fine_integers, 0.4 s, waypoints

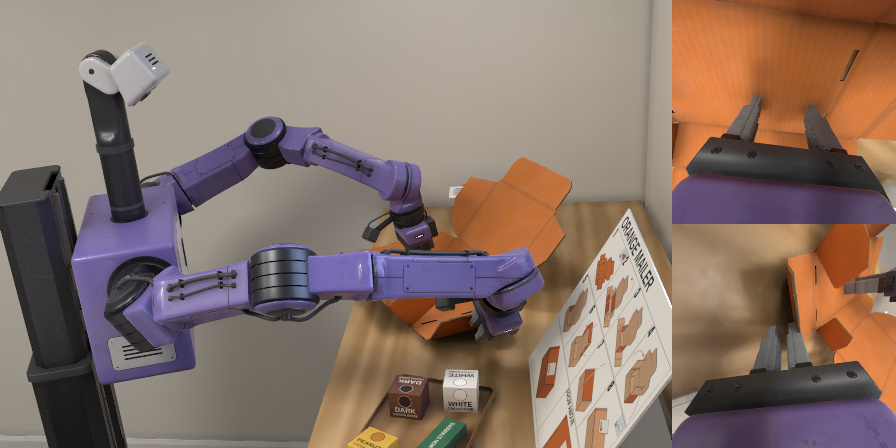R 611 -277 45, -1 67 -74, -10 74 67, 15. L 593 18 17, 18 1 -98, -6 100 0, 61. Base. Camera 204 -1480 742, 14 92 -36, 98 -18 -10
61099,-27708,4539,-1512,29003,11130,1464,59319,1767,1694,-827,29592,64,6105,0,0,0

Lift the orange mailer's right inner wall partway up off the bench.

60990,-21650,9190,-956,27918,11739,1598,59437,1799,290,-795,29641,10,6115,1,0,0
